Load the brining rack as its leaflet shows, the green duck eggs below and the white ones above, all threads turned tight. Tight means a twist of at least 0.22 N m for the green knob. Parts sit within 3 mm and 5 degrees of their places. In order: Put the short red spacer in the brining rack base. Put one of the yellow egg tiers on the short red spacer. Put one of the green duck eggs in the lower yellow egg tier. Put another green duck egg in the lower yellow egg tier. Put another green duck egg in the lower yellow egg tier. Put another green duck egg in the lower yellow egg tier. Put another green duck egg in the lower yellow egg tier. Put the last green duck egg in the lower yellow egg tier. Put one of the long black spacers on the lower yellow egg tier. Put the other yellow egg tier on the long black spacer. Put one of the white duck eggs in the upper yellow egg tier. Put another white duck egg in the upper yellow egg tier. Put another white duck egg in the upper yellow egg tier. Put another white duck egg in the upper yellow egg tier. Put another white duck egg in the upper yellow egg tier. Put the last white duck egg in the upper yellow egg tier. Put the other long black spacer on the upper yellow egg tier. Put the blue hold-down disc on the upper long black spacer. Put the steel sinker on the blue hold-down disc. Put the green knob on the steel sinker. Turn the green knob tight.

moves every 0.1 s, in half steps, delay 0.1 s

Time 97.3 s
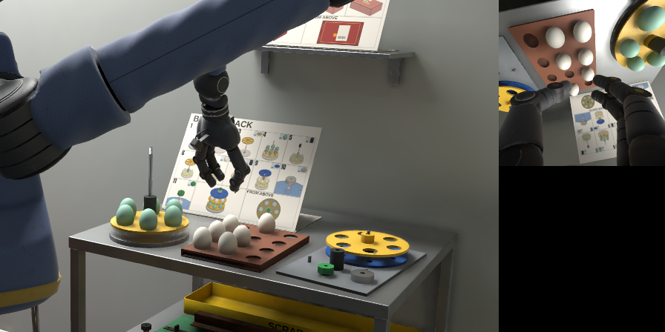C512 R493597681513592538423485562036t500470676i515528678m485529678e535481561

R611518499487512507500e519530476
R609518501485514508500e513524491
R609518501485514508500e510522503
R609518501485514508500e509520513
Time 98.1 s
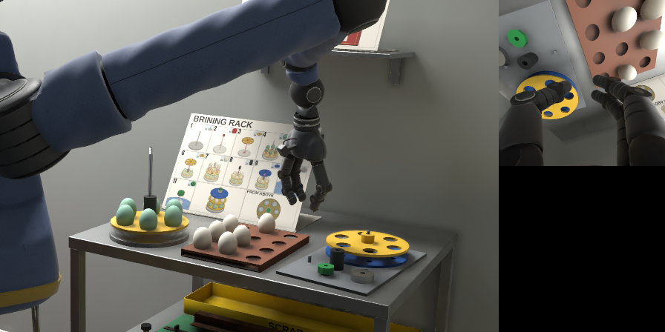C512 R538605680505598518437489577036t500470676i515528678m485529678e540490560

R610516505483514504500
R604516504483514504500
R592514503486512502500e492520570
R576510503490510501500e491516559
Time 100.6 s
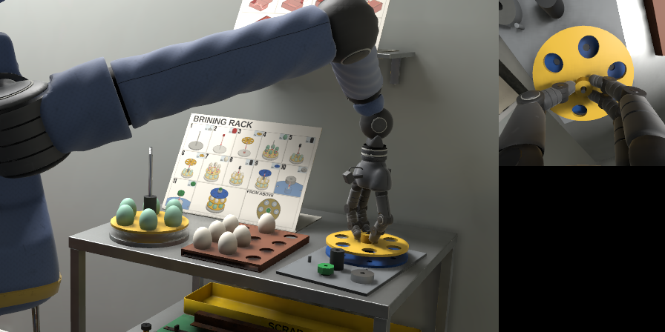C512 R576624681500600500451500587020t500479676i515521677m485521678e541504581

R496496502
hold
hold
R496480500
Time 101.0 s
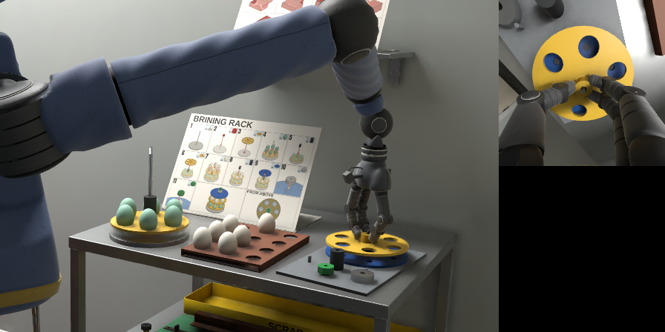C512 R576624681500600500451500587019t500479676i515520678m485521678e540504581

R496462500e491480505
R494434499
R488414503
R463408508500498500500
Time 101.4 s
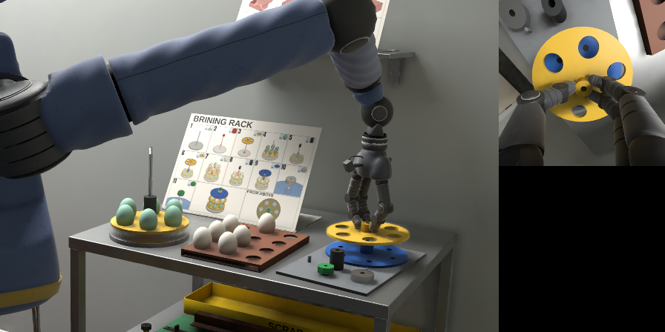C512 R576615681500600500451500587019t500479676i515520678m485521678e539499581

R436416513
R415428518498496500500e479456504
R405432519e477456507
R399436520e479462508
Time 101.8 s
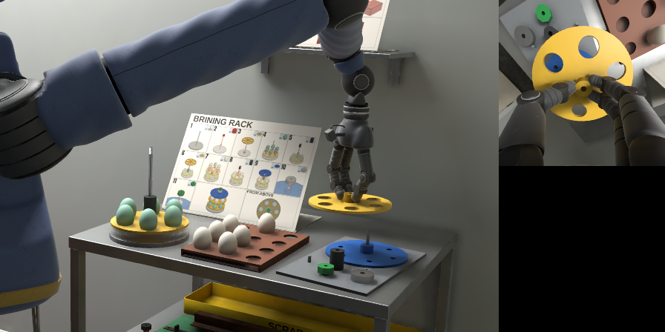C512 R562599683501600500449500586019t500479676i515520678m485521678e535489579

R397440520500498502500e471452511
R395444522500496502500e462442516
R393444522500496502500e464450516
R393446522e472464515
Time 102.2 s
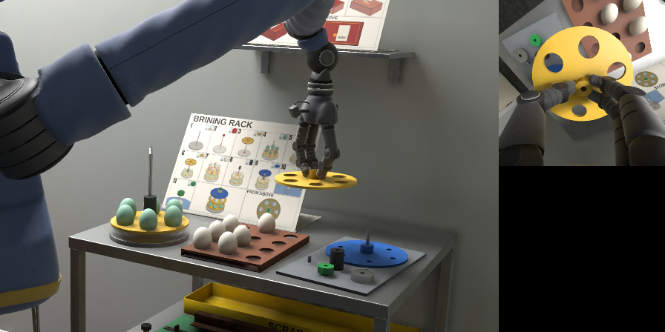C512 R541587687501600500447500585019t500479676i515520678m485521678e528477580

R395448520500498502500e476470517
R393450522500496502500e471468521
R393450522500496502500e453450523
R391452523e449448524
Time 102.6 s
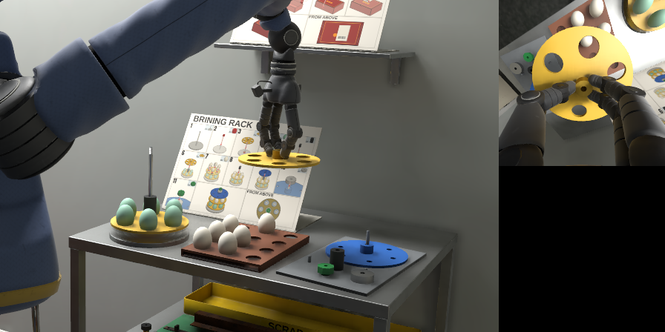C512 R519577692500600500446500584019t500479676i515520678m485521678e522468583

R387456523500496502500e461464526
R387464523e470478529
R389468521500498502500
R387474523500498500500
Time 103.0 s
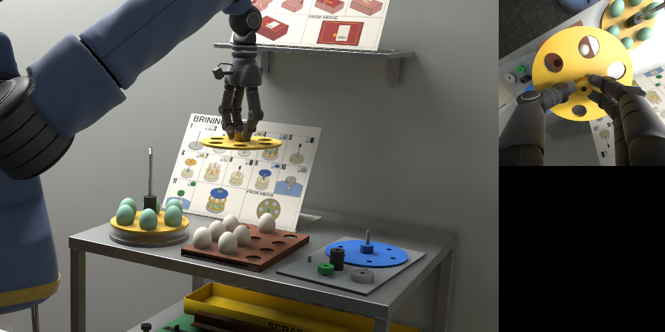C512 R496569696500600500444500583019t500479676i515520678m485521678e512459588

R385480523500496500500
R383486522500496502500e471492543
R385492523e469494545
R384502525500496502500e470500551
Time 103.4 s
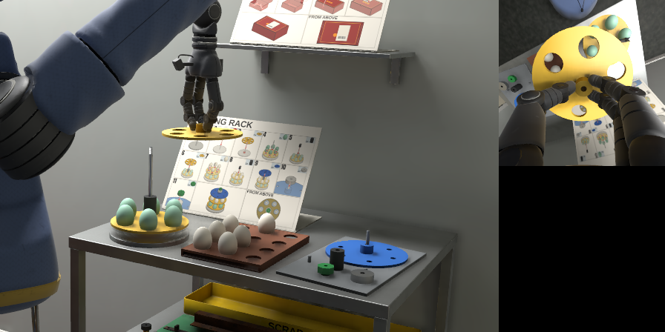C512 R472565701501600500442500581019t500479676i515520678m485521678e505456596

R387510523e471508555
R397516520e476512552
R414518516500498502500e480514546
R438516511e488512535
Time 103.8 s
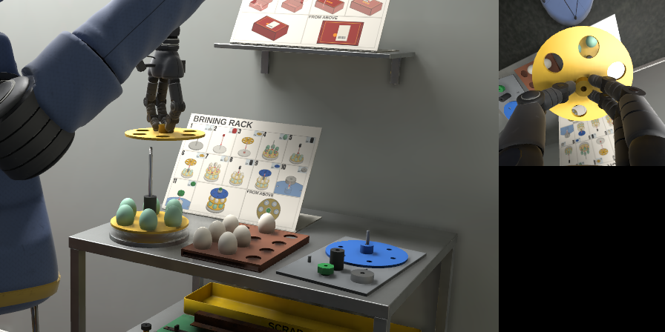C512 R450568705501600500441501580019t500479676i515520678m485521678e498456607

R463510508
R483504504
R494500501
hold
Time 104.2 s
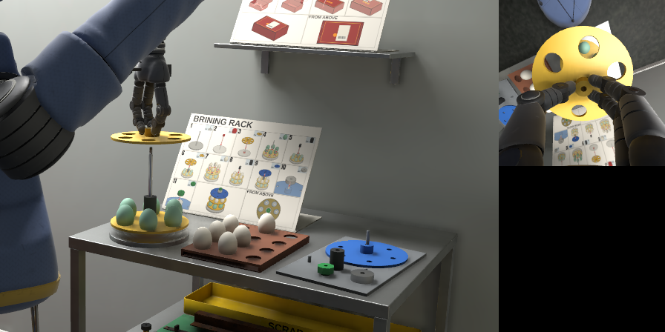C512 R443571707500600499440500580019t500479676i515520678m485521678e495457612

hold
hold
R496502500502498500500
R498506500
R498510498504496500500
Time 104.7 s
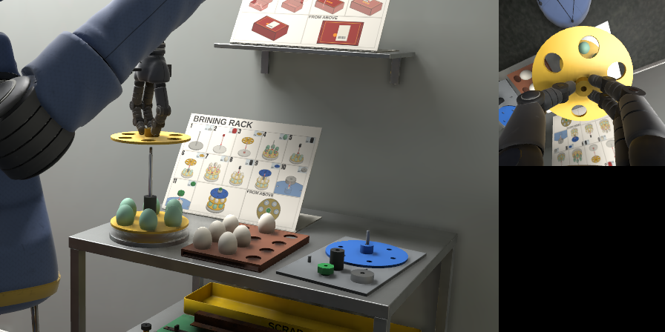C512 R443571706500600500440500580019t500479676i515520678m485521678e496457612

R498510500504496500500
R498508500504496500500
R498508500
R496510500
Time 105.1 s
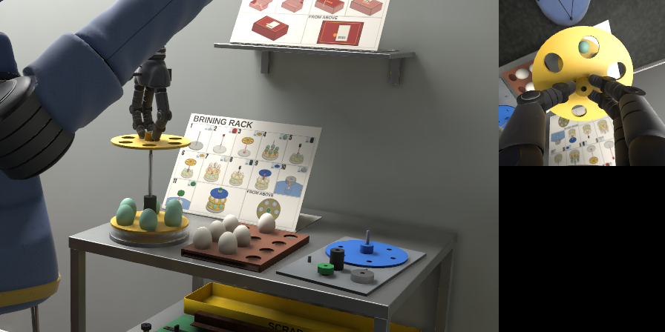C512 R443573706499600503438498578019t500479676i515520678m485521678e498459611

R496510500
R498510500
R498510500
R496510502t500510497i500492497m500490496
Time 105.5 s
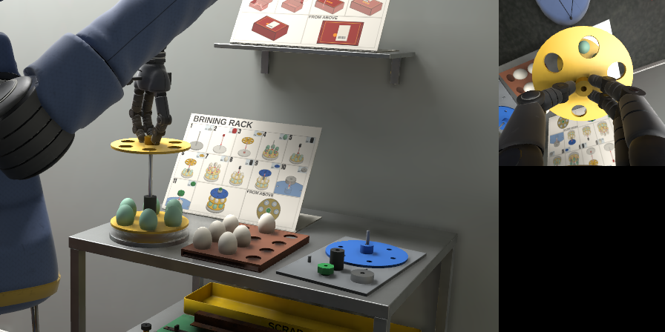C512 R443576706499600503437497578019t500479676i515520678m485521678e499460612

R496506502
hold
hold
R498498500
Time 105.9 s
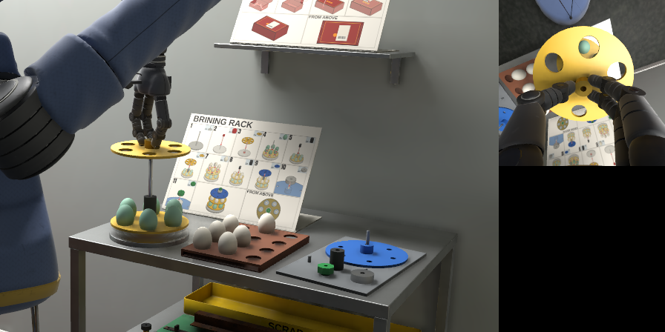C512 R443578706499600503437497578019t500479676i515520677m485521678e500462613

R498504500t500509497i500494498m500492497
R498514500t500508498i500495499m500493498
R498528500t500507498i500496499m500494498e507516513
R498542502t500506498e508524517
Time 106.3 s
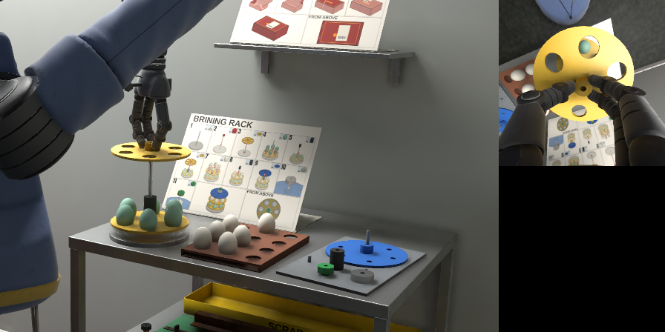C512 R443580706499600503437497578020t500478677i515520678m485521678e500462613

R496560502i500496499e513534524
R496574500m500494498e517544528
R498576500i500497499e517546528
R498572500500500500500t500505498e515546526
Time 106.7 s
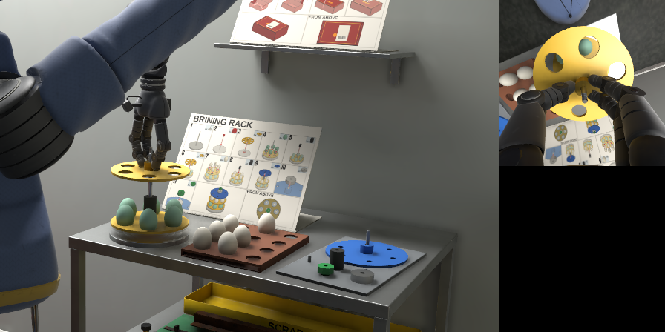C512 R443591706499600502437497578020t500478677i515520678m485521678e502469618

R498556500m500494498e512536522
R498542500e510528517
R498526500e507520511
R498518500t500504499i500497499m500496499
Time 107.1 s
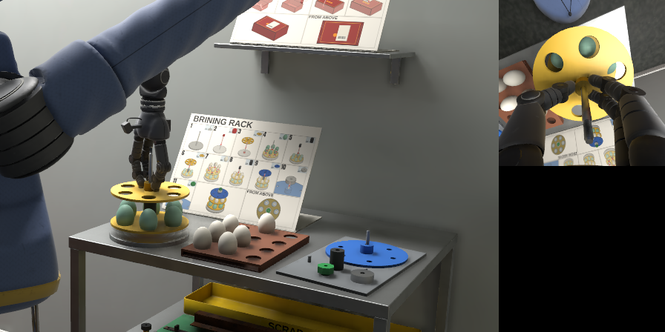C512 R443605706499600502437498578020t500478676i515520678m485521678e505476623

Rt500501500i500499500m500499500
Rt500499500i500501500m500501500
Rt500498500i500502500m500502500
Rt500496500i500504500m500503500
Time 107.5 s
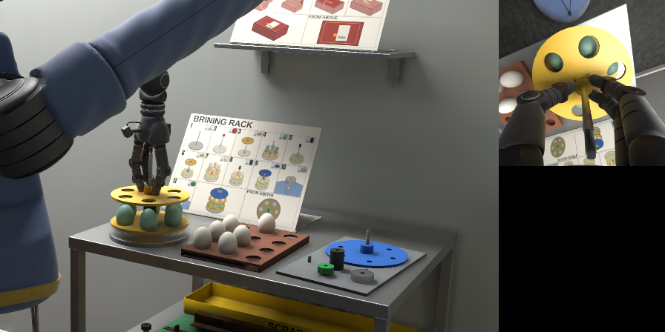C512 R443607706499600502437497578022t500477677i515521678m485522678e505478623

Rt500495500i500505500m500504500
Rt500494500i500507500m500506500
Ri500505500m500504500
hold
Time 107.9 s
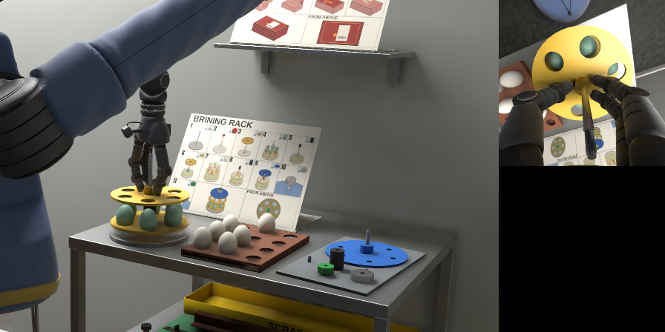C512 R443607706499600503437497578033t500472677i515527678m485527678e505478623

hold
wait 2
R496486500
R498470500t500496500i500503500m500504500
R504456504t500493500i500506500m500507500
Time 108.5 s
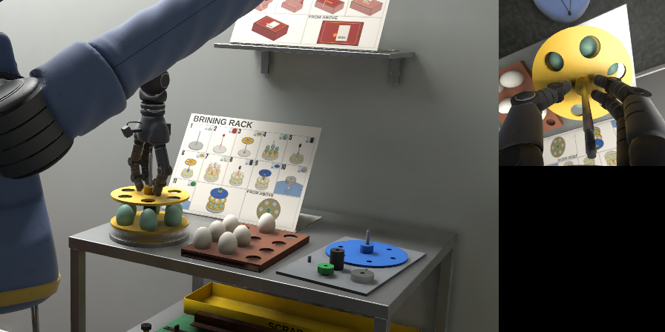C512 R443607706499600502437497578036t500470677i515529678m485528678e505477623

R513452512t500494500
R533460528e493482489
R555472543e495490495
R564484540498502500500e502500496
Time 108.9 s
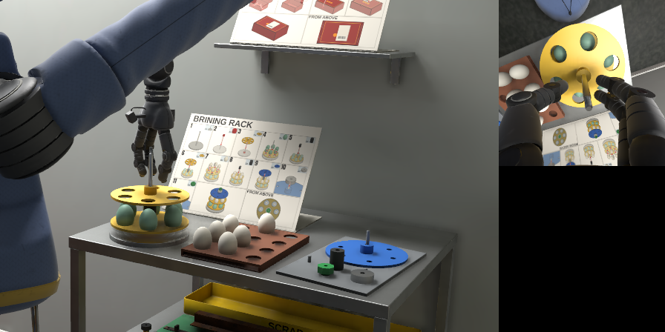C512 R447597709499600503437497578048t500464677i515534678m485535678e504473620

R564494520e513506489
R562504483500506500500e530506469
R559510447500508498500
R552514420500508498500
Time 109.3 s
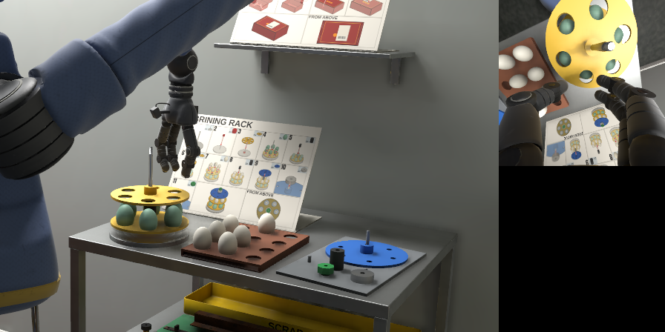C512 R459596714498600501438498579049t500464677i515535678m485535678e507473616

R543518408498508498500e553508428
R535520405498510500500e547508427
R529524405498510500500e545510429
R529534409498510500500e544518435
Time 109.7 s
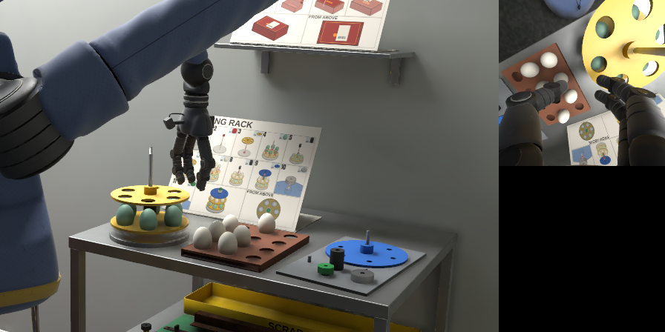C512 R471600694499600502444498583049t500464677i515535678m485535678e517474601

R528542415496508500500
R522550434496508500500
R514552453
R505542476498504498500
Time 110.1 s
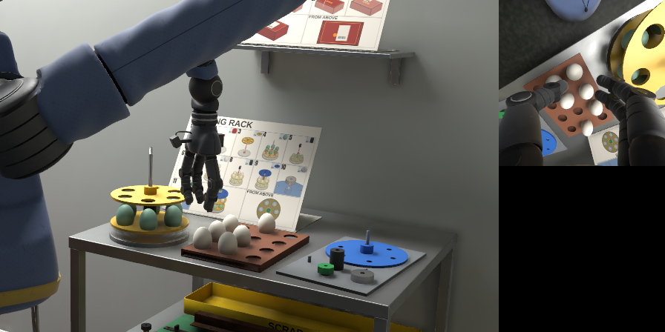C512 R477609677499600501450499586049t500464677i515535678m485535678e526478589

R499526492
R496512500
R498502500
hold
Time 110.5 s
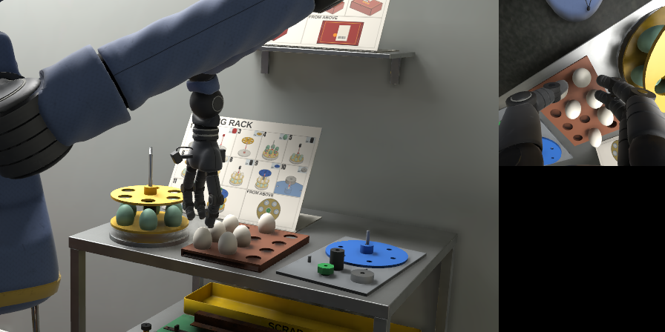C512 R478616673500600500451500587049t500464677i515535678m485535678e529483589

hold
R498512500e504508502
R496530498e507518507
R496548496e513532512
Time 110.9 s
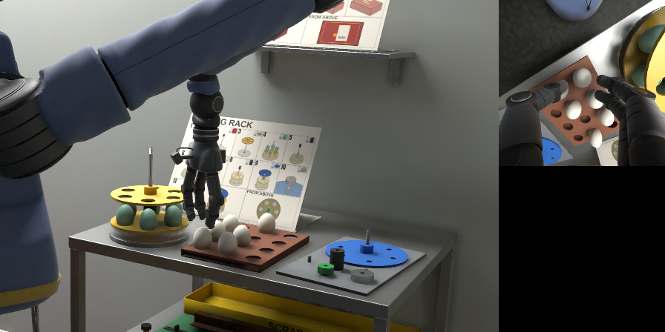C512 R479617673500600500451500587049t500464677i515535678m485535678e529483589

R498554498t500505500i500496500m500495500e514540516
R498546500i500495500m500494500e512534514
R498528500t500505500i500495500
R496510500t500505500i500495500m500494500
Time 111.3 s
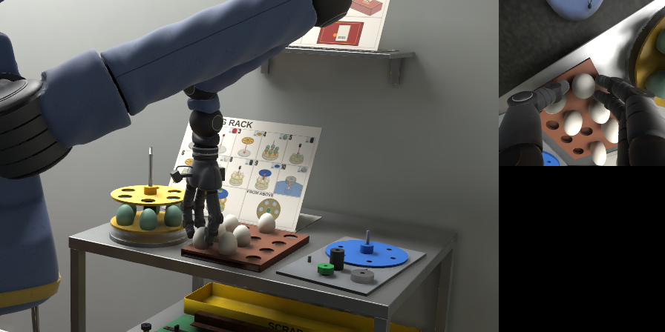C512 R479627673500600500451500587043t500467677i515532678m485532678e531489593

Rt500505500i500499500m500499500
Rt500501500m500498500
Rt500503499i500497499m500496499
R498496500t500506498i500494499m500493498
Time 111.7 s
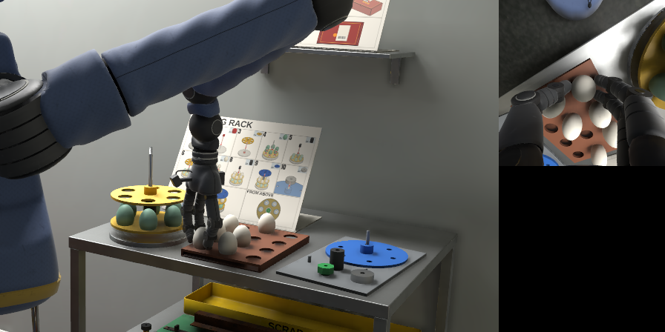C512 R478629673500600500451500587039t500470677i515531678m485531679e531490593

R498484500
R496468500500498500500t500506498i500494499m500493498
R484446502500490500500
R468428502500480500500t500504499i500497499m500495499e479452489
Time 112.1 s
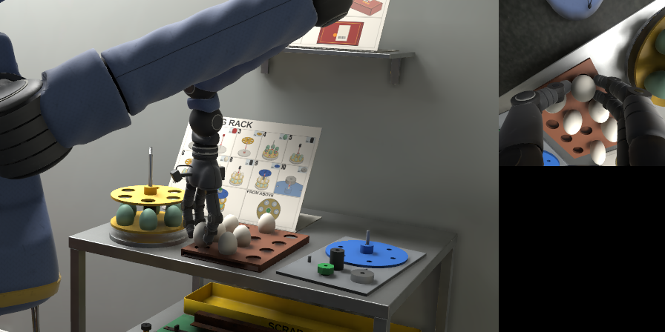C512 R478625672500600500450500587037t500470677i515529678m485530678e530489592

R445418504500470500500t500505499e468440498
R427416505500464500500t500506499i500496499e461440507
R414420508498462500500t500507498m500494499e458444517
R412426512498462500500e455448523
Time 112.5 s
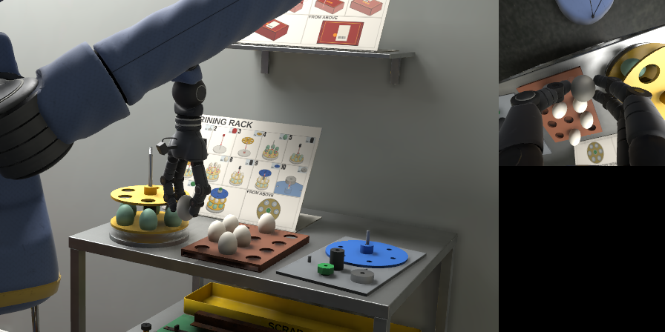C512 R466608673500600501432500573037t500470677i515529678m485530678e524476591

R414436526498464502500e452454535
R420448543500464502500e450466544
R436468561500468502500e453482557
R454488565500474500500
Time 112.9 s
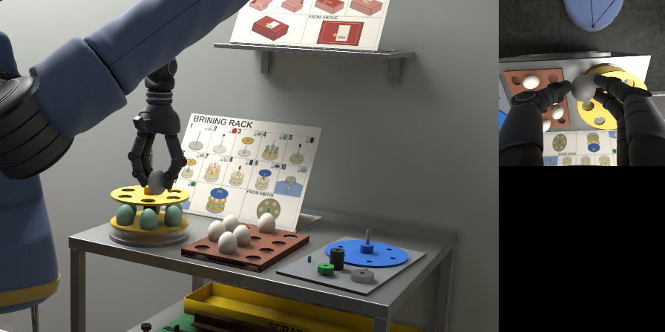C512 R449596680500600500415500553037t500470677i515529678m485530678e513466599

R474500551500484500500
R486504533500492500500
R494502513
R498498504
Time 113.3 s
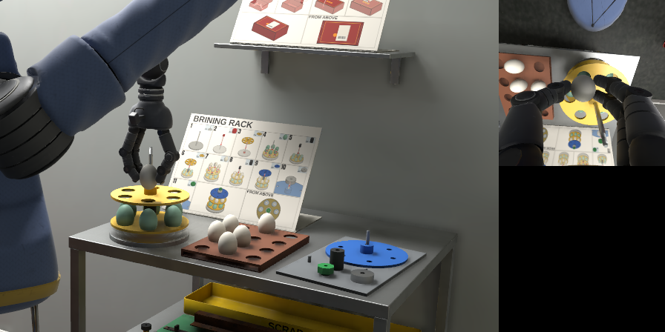C512 R445596689500600499410500543037t500470677i515529678m485530679e506465609

R498498500502500500500
hold
R498502502
R498518502
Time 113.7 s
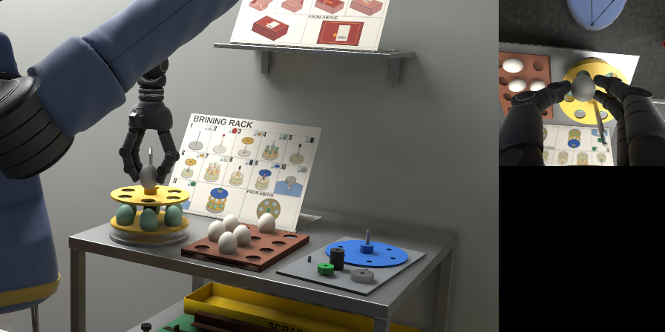C512 R445596689500600500410500543037t500470677i515529678m485530679e506466609

R498536502
R498542500e508524517
R498536500
R496524500
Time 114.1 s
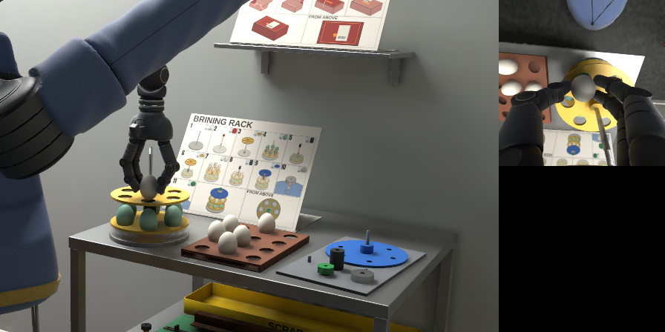C512 R445604690500600500410500543037t500470677i515529678m485530679e507469612

R496514502t500505499i500496499m500495499
Rt500502500i500499500m500498500
Rt500499500i500501500m500501500
Rt500498500i500502500m500502500
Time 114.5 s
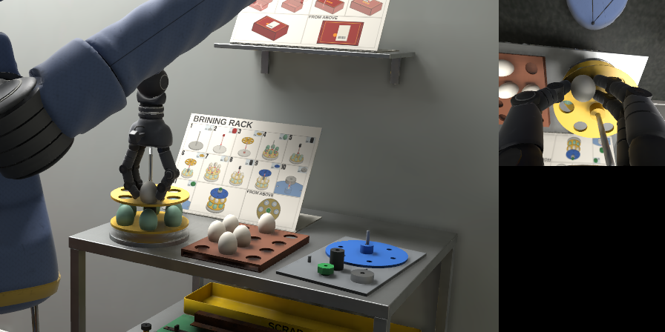C512 R445607690500600500410500543038t500470677i515530678m485530679e508472614

Rt500497500i500504500m500504500
Rt500496500i500505500m500505500
Rt500495500m500503500
hold
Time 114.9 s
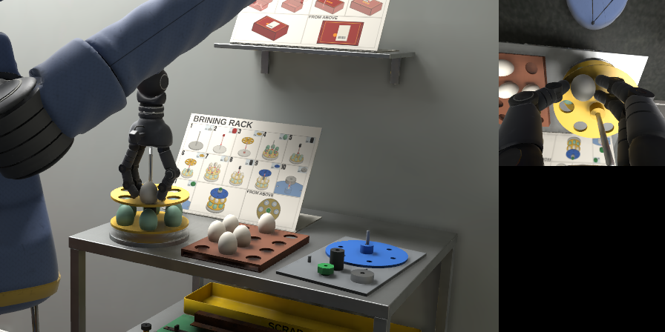C512 R445606690500600500410500543046t500466677i515534678m485535679e508472614

hold
Rt500500499m500500499
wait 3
R496484500
R498468498
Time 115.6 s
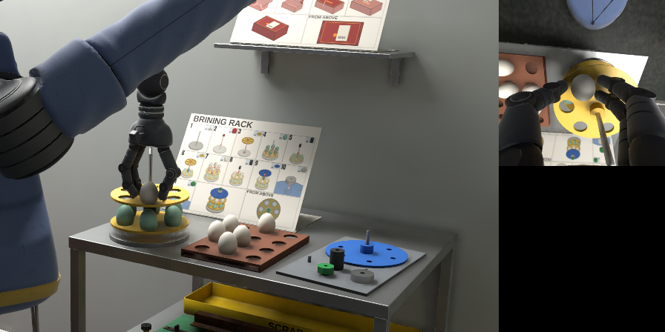C512 R445606690500600500410500543049t500464676i515535678m485535678e508472614

R503446492500506500500
R512436481500514500500e503468454
R529444463500520500500e516470435
R546462451500524500500
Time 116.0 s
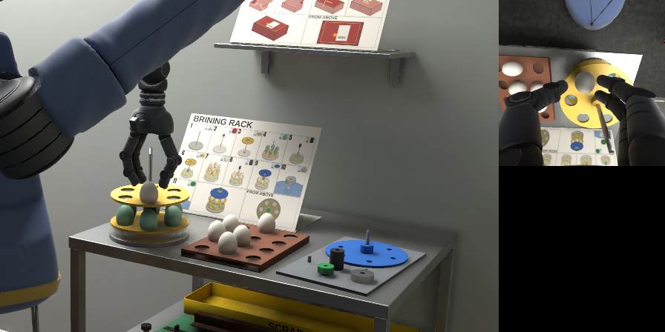C512 R446597688500600500412500547049t500464676i515535678m485535678e508466607

R571488460500528500500
R589510482498530500500
R596528507498532500500e537532474
R596538523498532500500e531536490
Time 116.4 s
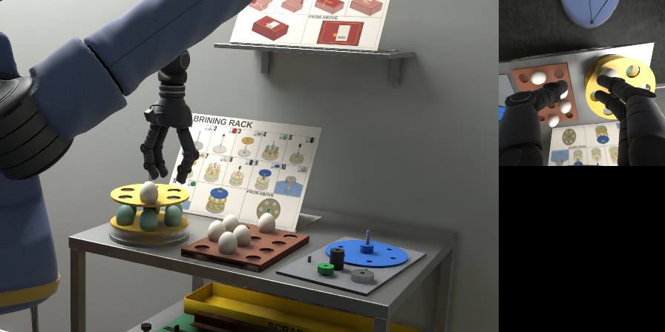C512 R461594680499600501423499564049t500464676i515535678m485535678e516467594

R589550529500534498500e532544502
R581560528500532498500e531552512
R562564523500528498500e528554515
R542564517500524498500e524552517
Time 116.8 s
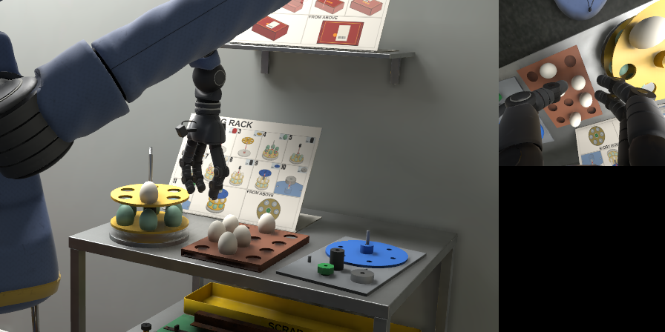C512 R480604685499600500440499580049t500464676i515535678m485535678e523475593

R519550508500516498500e516538514
R504532502
R498514502502502498500
hold
